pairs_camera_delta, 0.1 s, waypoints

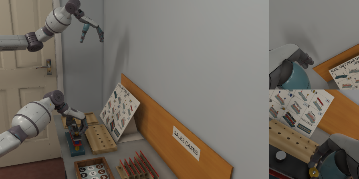R -331 242 1501, -5 94 35, 95 -5 30, 18, tips 16 37 152, 35 74 154, 9 77 154. L -294 -339 1798, -5 94 34, -89 11 -44, 119, tips 22 14 152, 30 -130 154, 6 -130 154. Base. Camera 888, 5 -94 -34

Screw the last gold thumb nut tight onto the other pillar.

R: position x=+1 y=+0 z=+0 rotation rx=-2.5 ry=+33.9 rz=+11.7 grip=-15 thumb thumb_x=+12 thumb_y=+26 thumb_z=-8 index index_x=-3 index_y=-11 index_z=-4 middle middle_x=-1 middle_y=-12 middle_z=-5 | L: position x=+1 y=+0 z=+0 rotation rx=+0.1 ry=-0.2 rz=+0.1 | base forward=+0 left=+0 turn_left=+0.0
